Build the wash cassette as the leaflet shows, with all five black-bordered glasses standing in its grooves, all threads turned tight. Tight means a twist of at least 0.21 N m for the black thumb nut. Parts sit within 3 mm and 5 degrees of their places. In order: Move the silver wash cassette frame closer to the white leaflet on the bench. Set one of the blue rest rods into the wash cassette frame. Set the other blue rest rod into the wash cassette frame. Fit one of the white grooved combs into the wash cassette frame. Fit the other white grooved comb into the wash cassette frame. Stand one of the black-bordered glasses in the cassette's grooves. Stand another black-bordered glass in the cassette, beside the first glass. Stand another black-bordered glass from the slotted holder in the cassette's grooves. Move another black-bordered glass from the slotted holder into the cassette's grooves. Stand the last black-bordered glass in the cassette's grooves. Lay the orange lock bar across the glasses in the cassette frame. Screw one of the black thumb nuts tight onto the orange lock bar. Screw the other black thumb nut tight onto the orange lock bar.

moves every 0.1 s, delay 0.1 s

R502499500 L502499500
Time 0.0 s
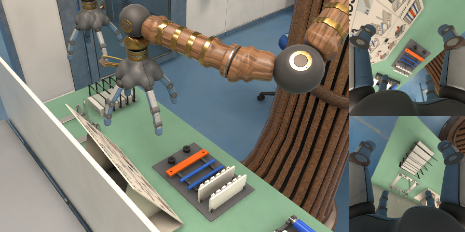C537 R418670585500600500549500413195t500390679i609500679m500609679r391500679e507607641 L473661471500600500451500587195t500610679i610500679m500390679r390500679e568599427

B501497500
B504489500
B507479500
B511469500
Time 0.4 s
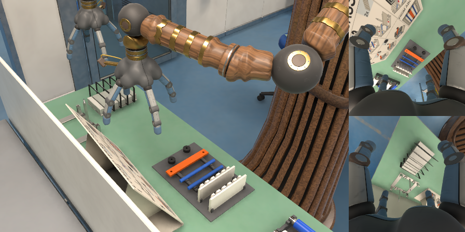C537 R417670586500600500549500413195t500390679i609500679m500609679r391500679e505608642 L472660473500600500451500587195t500610679i610500679m500390679r390500679e566599428

B514460500
B516454500
B517450501
B518449501
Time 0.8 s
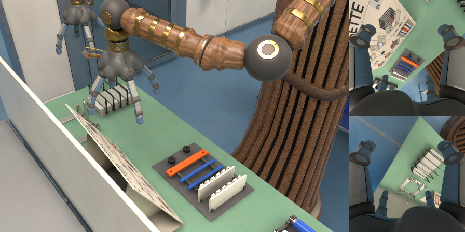C537 R402670599500600500549500413195t500390679i609500679m500609679r391500679e492607653 L456661486500600500451500587195t500610679i610500679m500390679r390500679e553599440

B517450500
R503497498 B516454500
L503499498 B514459500
B512466500
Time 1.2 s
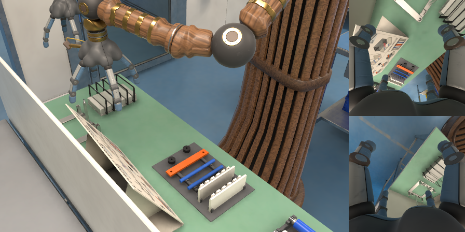C537 R384670614500600500549500413195t500390679i609500679m500609679r391500679e475608669 L440661501500600500451500587195t500610679i610500679m500390679r390500679e536599455

B508475500
B505485500
hold
hold
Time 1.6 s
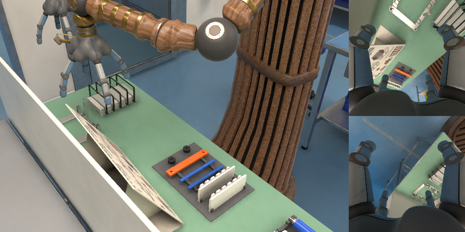C537 R377670621501600500549500413195t500390679i609500679m500609679r391500679e466608677 L432661508501600500451501587195t500610679i610500679m500390679r390500679e527599463

hold
hold
hold
hold
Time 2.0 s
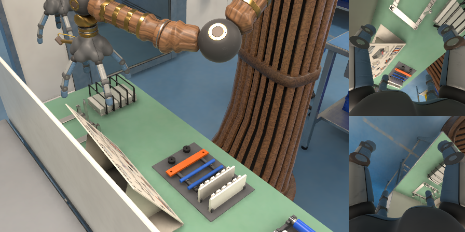C537 R378670620500600500549500413195t500390679i609500679m500609679r391500679e466608677 L433661507500600500451500587195t500610679i610500679m500390679r390500679e527599463

hold
hold
hold
hold
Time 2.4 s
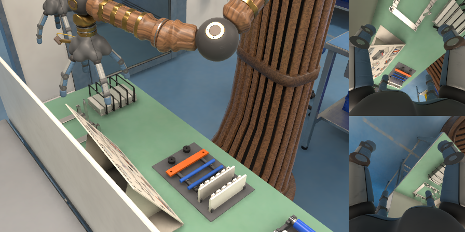C537 R377670621500600500549500413195t500390679i609500679m500609679r391500679e466607677 L432661508500600500451500587195t500610679i610500679m500390679r390500679e527599463

R502492495500499500500t500504500i496500500m500496500r504500500 L500502503500502501500t500496500i496500500m500504500r504500500
R502485489499497501500t500509500i491500500m500491500r509500500 L497506506500503502500t500490500i490500500m500510500r510500500
R501477482498495502500t500511500i489500500m500489500r511500500 L496508508499504502500t500488500i488500500m500512500r512500500
R502470477497494501500t500510500i489500500m500489500r511500500 L496508508499504502500t500490500i489500500m500511500r511500500
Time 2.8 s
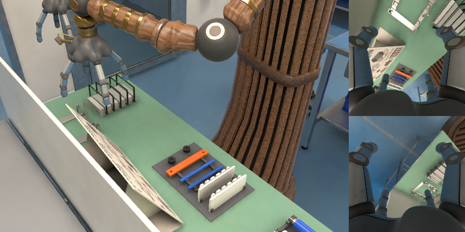C537 R378666617499600499552499414186t500397679i603500679m500602679r398500679e465607677 L431663509499600500454500589185t500602679i602500679m500398679r398500679e527600464

R503467475497494501500t500507500i489500500m500489500r511500500 L496507508500504503500t500494500i489500500m500511500r511500500
R503467474498493502500t500505500i489500500m500489500r511500500 L497507507500504503500t500495500i489500500m500511500r511500500
R503467474498493502500t500505500i489500500m500489500r511500500 L497507507499505503500t500495500i489500500m500511500r511500500
R503467475497494501500t500506500i489500500m500489500r511500500 L497507507499505502500t500493500i489500500m500511500r511500500
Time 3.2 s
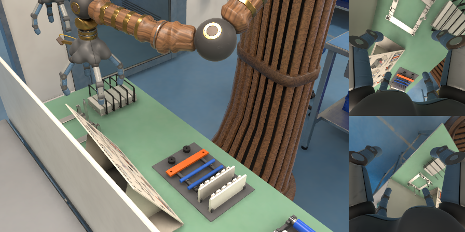C537 R378652607497600495560498420162t500407679i589500679m500589679r411500679e460604675 L429666513495600499460499592161t500593679i588500679m500412679r412500679e526601466

R503467475497493501500t500508500i489500500m500489500r511500500e483485493 L497507507500504502500t500492500i489500500m500511500r511500500
R502467475497493501500t500508500i489500500m500489500r511500500e480477497 L496508508500504503500t500492500i489500500m500511500r511500500
R502469473497493501500t500509500i489500500m500489500r511500500e479473498 L496508507500504503500t500492500i488500500m500512500r512500500
R503473471497493501500t500509500i489500500m500489500r511500500e481479493 L496507507500504503500t500491500i488500500m500512500r512500500
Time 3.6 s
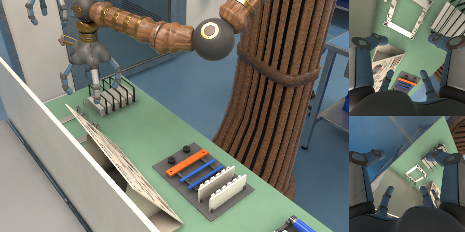C537 R378638595496599491568496427140t500416679i575500679m500575679r425500679e454597673 L426670516492600499466499594139t500583679i575500679m500425679r425500679e525601468

R503479466497493502500t500509500i488500500m500488500r512500500e483487485 L497507507500504503500t500491500i488500500m500512500r512500500
R503485462497493502500t500509500i488500500m500488500r512500500e485492480 L497507507500505503500t500491500i488500500m500512500r512500500
R503492460496493501500t500509500i488500500m500488500r512500500e487495477 L496507507500505502500t500491500i488500500m500512500r512500500
R503497459496494501500t500511500i487500500m500487500r513500500 L496508507500504502500t500489500i488500500m500512500r512500500
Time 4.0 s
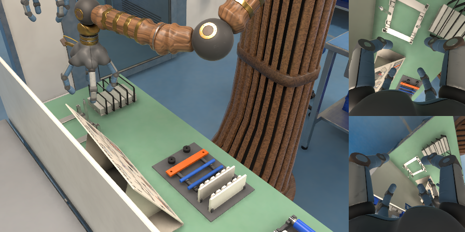C537 R379630580495599486576495435114t500428679i562500679m500562679r438500679e447590669 L424674519489599499473498596113t500572679i561500679m500439679r439500679e524602470

R503499460497494501500t500512500i487500500m500487500r513500500 L496508508500504503500t500488500i487500500m500513500r513500500
R503499460497493501500t500512500i487500500m500487500r513500500 L497507508500504503500t500488500i487500500m500513500r513500500
R503499460497493501500t500513500i487500500m500487500r513500500 L497507507500504503500t500487500i487500500m500513500r513500500e495498504
R503501460496493501500t500513500i487500500m500487500r513500500 L497507507500504503500t500487500i487500500m500513500r513500500
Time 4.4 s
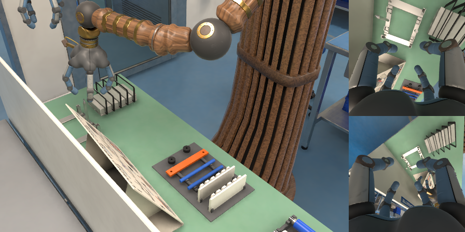C537 R379630562496598481582493443084t500443679i546500679m500546679r454500679e442589658 L421677523485599500479497598083t500557679i546500679m500454679r454500679e523603472

R503507462496493501500t500513499i487500499m500487499r513500499 L496507507500504503500t500487500i487500500m500513500r513500500
R503515464496493501500t500513499i487500499m500487499r513500499 L496508508500504502500t500487500i488500500m500512500r512500500
R503524470496493501500t500513500i494500500m500494500r506500500 L497507507500505502500t500487499i493500499m500507499r506500499
R503531477496493501500t500511500i495500500m500495500r505500500 L497507507500505503500t500487499i495500499m500505499r505500499
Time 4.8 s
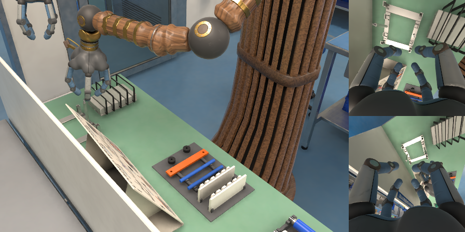C537 R380635545498597476588490453052t500460679i531500679m500531679r469500679e440589648 L419681526482598500485497599051t500540679i531500680m500469680r469500680e522603474

R503534481496494501500t500508500i499500500m500499500r501500500 L497507507500504503500t500497499i494500498m500506498r506500498
R502535482497494501500t500505497i488500495m500488495r512500495 L496507508501504503500t500492496i483500493m500517493r517500493
R502536482497494501500t500502500i499500500m500499500r501500500 L496507508501504503500t500497500i500500501m500500501r500500501
R502536483497494500500t500502500i497500499m500497499r503500499 L496508507501504502500t500498501i504500502m500496502r496500502
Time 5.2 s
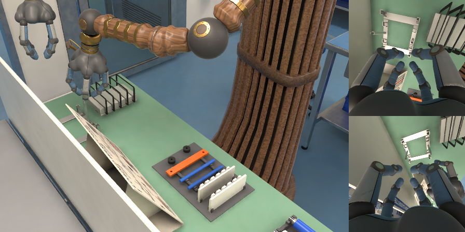C537 R381650536500596471592488463035t500470677i524500677m500524677r476500677e442594641 L416685530478598502492496600030t500530676i520500676m500480676r480500675e522604476

R502536483497493500500t500510496i489500494m500489494r511500494 L497508506500504502500t500500502
R502536483496493501500t500500501i503500501m500503501r497500501 L496507507500504503500t500498499i496500498m500504498r504500498
R502536483496494501500t500500501i500500501m500500501r500500501 L496507507500505503500t500498500i502500500m500498500r498500500
R502536483497494501500t500503499i495500498m500495498r505500498 L496507507501505503500t500499501e495498505
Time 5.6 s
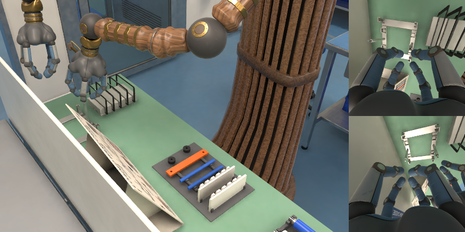C537 R381667528504594467595486473028t500474677i521500676m500521676r479500676e444599634 L414689533476597504499496600032t500528678i524500678m500476678r476500678e521605478

R503536482497494501500t500500501i505500502m500505502r495500502 L497507508501504503500e495498505
R502535482497494501500 L497507507501504502500e495500506
R502535483497494501500 L497507506501504502500
R502533484497494501500 L497506506500504503500
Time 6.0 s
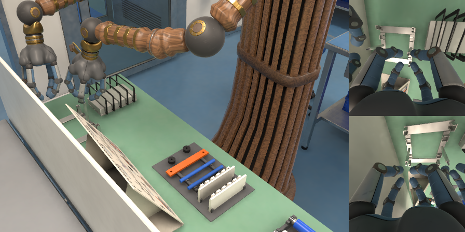C537 R381683520508593463597485483033t500473679i526500678m500526678r474500678e446601624 L412692536473596507505495600036t500528679i528500678m500472678r472500678e520605480

R502527487497495501500t500499500 L499503504
R502518491498497501500
R502508496
R502501499
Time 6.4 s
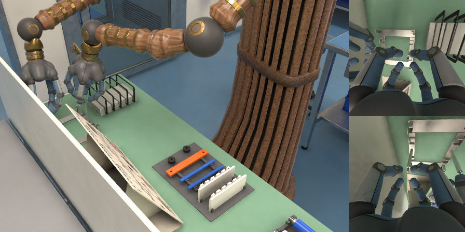C537 R381694515510591461598485490036t500472679i528500679m500528679r472500679e447601614 L410694538471595507508495600036t500528679i528500678m500472678r472500678e520606481

hold
R502499501500500500500
hold
hold
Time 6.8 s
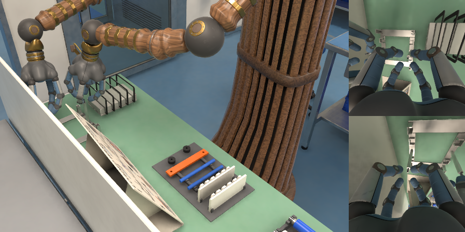C537 R381694515510591461598485490036t500472679i528500679m500528679r472500679e448602613 L410694538471595507508495600036t500528679i528500678m500472678r472500678e520606481

hold
hold
R503498500 L502498500
R503497500 L503498500
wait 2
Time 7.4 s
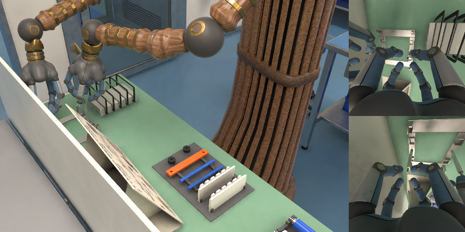C537 R381694515510591461598485490036t500472679i528500679m500528679r472500679e448602614 L411693538471595507508495600036t500528679i528500678m500472678r472500678e520606481

hold
R502505500 L501506500
R502512500 L500512501
R503517500 L501517501
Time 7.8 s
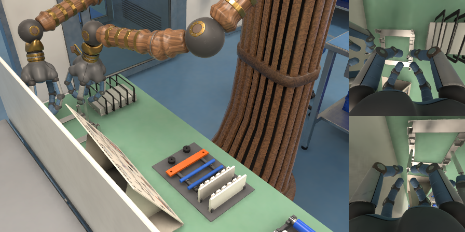C537 R381695515510591461598485490036t500472679i528500679m500528679r472500679e448602613 L411696538471595507508495600036t500528679i528500678m500472678r472500678e520606482

R502517501 L502518499
R502516500 L502517499501500500500e496500508
R502514500t500502500i498500500m500498500r502500500 L502514500t500497499i498500500m500502500r502500500
R502508500t500505500i495500500m500495500r505500500 L501508500t500495499i496500500m500504500r504500500
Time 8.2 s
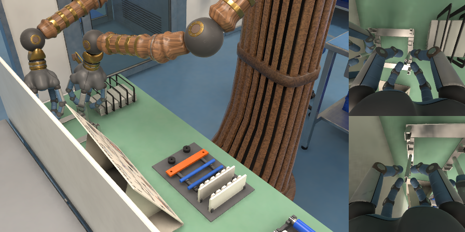C537 R381703515510591461598485490036t500472679i528500679m500528679r472500679e449602608 L410703538472596508508494599036t500528679i528500679m500472678r472500678e520608485

R503503501 L502504500t500495500
Rt500505500i495500500m500495500r505500500 Lt500496500i496500500m500504500r504500500
Rt500505500i495500500m500495500r505500500 Lt500496500i496500500m500504500r504500500
Rt500505500i495500500m500495500r505500500 Lt500496500i496500500m500504500r504500500
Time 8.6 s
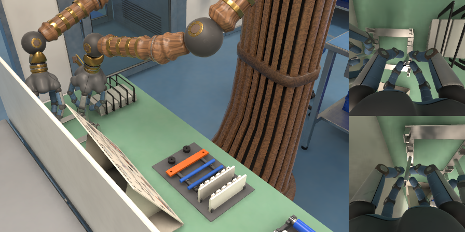C537 R381706515510591461598485490025t500478679i523500679m500523679r477500679e450602605 L410705538472596508508494599026t500522679i524500679m500476679r476500679e520608486

Rt500505500i495500500m500495500r505500500 Lt500496500i495500500m500505500r505500500
R502498500t500505500i495500500m500495500r505500500 Lt500496500i495500500m500505500r505500500
Rt500505500i495500500m500495500r505500500 Lt500496500i495500500m500505500r505500500
Rt500505500i494500500m500494500r506500500 Lt500496500i495500500m500505500r505500500
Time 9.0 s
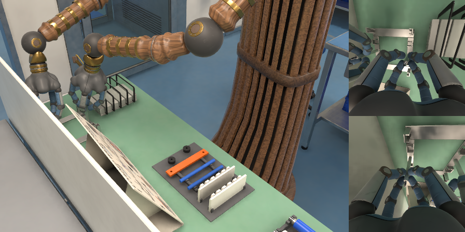C537 R381706515510591461598485490014t500484679i518500679m500518679r482500679e450602605 L410705538471596508508494599017t500517679i519500679m500481679r481500679e520608486

Rt500500499i499500500m500494500r506500500 Lt500496500i495500500m500505500r505500500
Rt500501499i497500498m500498499r502500499 Lt500496500i495500500m500503500r505500500
Rt500509495i486499492m500488493r512500493 Lt500499500i499500499m500502499r502500499
Rt500517491i476500486m500479486r521500486 L501499499t500493496i488500493m500513493r512500493
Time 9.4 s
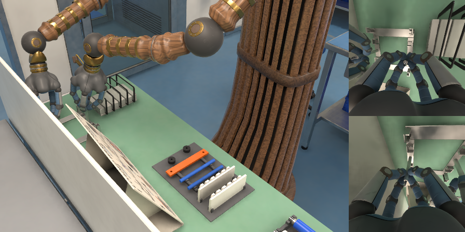C537 R381705515510591461598485490009t500485679i516500680m500514680r486500680e450602605 L411705538471596508508494599009t500513679i515500680m500484680r485500680e520608486

Ri477500486r521500486 Lt500486491i478500485m500523485r522500485
L501499499t500481487i471500480m500530480r529500480
Rt500514492i478498487
R503498501499500500500 L501498499m500528481r527499481
hold
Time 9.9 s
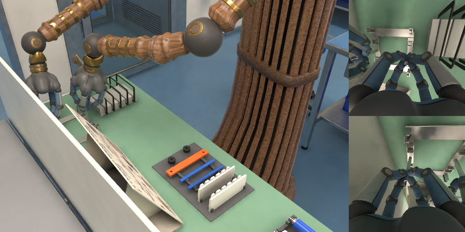C537 R381706515510592461598485490006t500487679i515501679m500513679r487500679e450602605 L410706538472596508508494599005t500512678i513501678m500487679r487501678e520608486

hold
R504493500 L502493499
R506488501m501480487 L504488499
R510481501t500516490i476498485m501478485r523500485 L509481500
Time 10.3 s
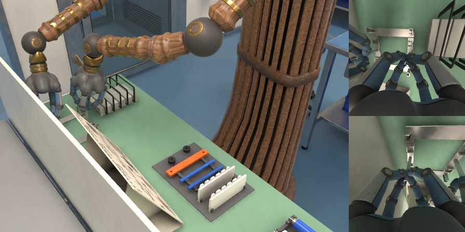C537 R382705515510591461598485490006t500487679i515501679m500513679r487500679e450602606 L411705538472596508508494599005t500512678i513501678m500487678r487501678e520608486

R516476502t500518489i473498483m501475483r526500483e498504521 L516476501
R523471502t500520487i471498480m501473480r528500480 L521471501
R527466503 L526466501500500500500e512500480
R529464503m501473481 L528463501e512498480
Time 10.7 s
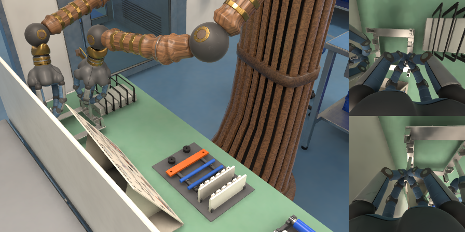C537 R387696515509591461598486490006t500487679i514501679m500512678r487500679e450606618 L416697538472596508508494600006t500512678i513501678m500487678r487501678e525610480

R529465502 L528463500e513499481
R532468502 L530466501i473498482m499527481r527498482e514500483
R533470502 L532468500e515501484
R538477502 L537476501e519504485
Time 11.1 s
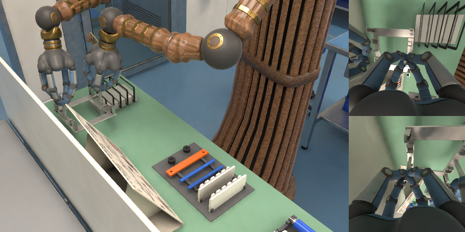C537 R399682516509591461598486490006t500487679i514501679m500512678r487500679e453610630 L428682539472596508508494600006t500512678i513501678m500487678r487501678e532610471

R543487503 L541486501e523508487
R546494503 L544493502e527511489
R546498503 L544496501e528511490
R545501503i471497481 L544500501e529510491
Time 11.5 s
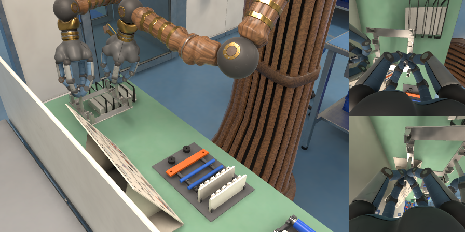C537 R416676517509591460598486490006t500487679i514501679m500512678r487500679e460616637 L445676540472596508508494600005t500512678i513501678m500487678r487501678e543614465

R544505503 L543504501e529510492
R541514503 L539513501e529510494
R537524503 L535522501e527509496
R532530502 L531528501e525508497
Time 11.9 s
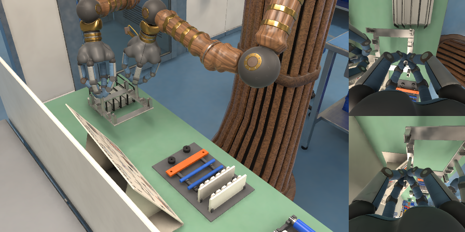C537 R434679519509591460598486490006t500487679i514500679m500512678r487499679e471625642 L463679541472596508508494600005t500512678i513501678m500487678r487501678e556619462

R530532502 L529530501e524507498
R528532503 L527530501e522506498
R526531503 L526529501e519504498
R523527503 L522525501e515503498
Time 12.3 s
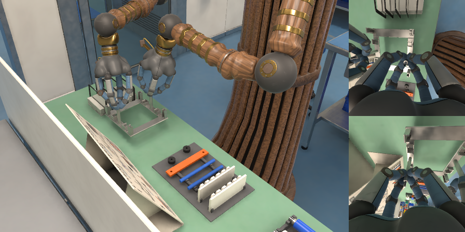C537 R447692519510591460598485490006t500487679i514500679m500512678r487500679e482631643 L476693542472596508508494600005t500512678i513501678m500487678r487501678e567622461

R519521502 L518520501e512502498
R513516502i472496481m502474482 L513514501e508501499
R508511502 L508509500m500527482r527497482e505501499
R505509502 L504507500e502501500
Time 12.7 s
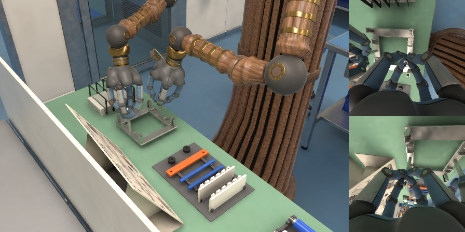C537 R455702520510591460598485490006t500487679i514500679m500512678r487500679e490635643 L484703543472596508508494600006t500512678i513501678m500487678r487501678e573623461

R503507502 L502505500e501501501
L501501500
R501501502
L500498500
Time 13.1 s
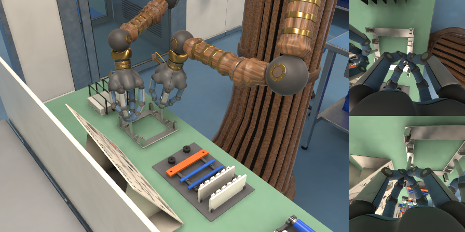C537 R456705520510591460598485490006t500487679i514500679m500512678r487500679e491636643 L485706543472596508508494600005t500512678i513501678m500487678r487501678e574624461

hold
R501500501t500516491i478496487m502480487r522500486 L499499500t500486491i480499487m499521487r521497487
Rt500505497i492499496m501493496r508500496 Lt500495497i493500496m500507496r507499496
R501499502t500499500i501500500m500501500r499500500 L500498500t500501500i501500500m500499500r499500500
R501499502t500499500i501500500m500501500 Lt500501500i501500500m500499500r499500500
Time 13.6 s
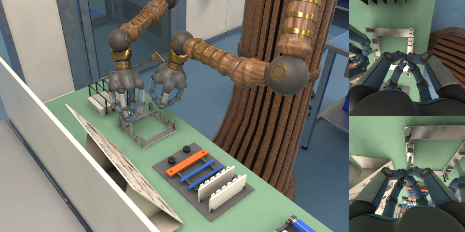C537 R456706520510591461598485490008t500486679i515500679m500513679r486499679e491636643 L485706543472596508508494600007t500513678i513501679m500486679r486501679e574624461

Rt500499499i502500499m500502499r499500499 Lt500501500i501500500m500498500r499500500
Rt500499499i502500499m500502499r499500499 Lt500502499i502500499m500498499r499500499
Rt500495499i505500500m500506500r495500499 Lt500505499i506500499m500495499r495499499
Rt500489499i510500500m500512501r488501499 Lt500512500i511499500m500489500r488499499
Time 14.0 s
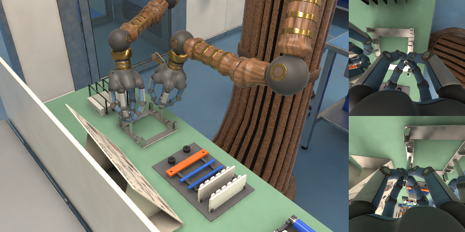C537 R456705520510591460598485490012t500483679i517500679m500515678r484499679e491636643 L485705542472596508508494600012t500516678i515501678m500484678r483501679e574624461

Rt500489500i510500500m500512501r487501499 Lt500511501i511499501m500489501r487499500
R500500501t500493500r492501500 L501499502i508499501r492499501
Rt500498501r497500501
R500500501 L501500502r500500501
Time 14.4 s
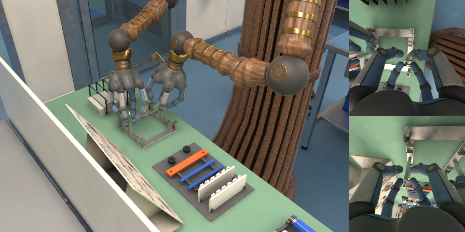C537 R456706520510591460598485490035t500472678i527500679m500527679r472500678e491636643 L485705543472596508508494600034t500527679i526500679m500473679r472500678e574624461

hold
Lr501500500
R501499500
R501495500 L501495500
R501488500 L501487500
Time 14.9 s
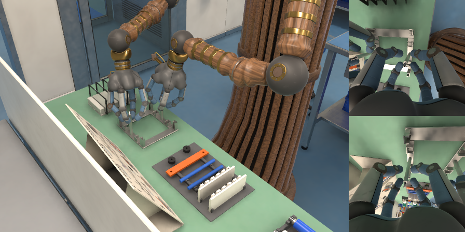C537 R456706520510591460598485490036t500472679i528500679m500528679r472500679e491636643 L485706543472596508508494600035t500527679i527500679m500472679r472500679e574624461

R500481502 L501480500500501500500
R500476505501501500500 L501475500500502500500e494493493
R496474513502504500500t500495500i505500500m500506500r495500500 L502472497500507499500t500499500i499500500m500501500r501500500e490487486
R491475526504507500500t500489500i511500500m500511500r489500500 L505471490499514497500e486478477
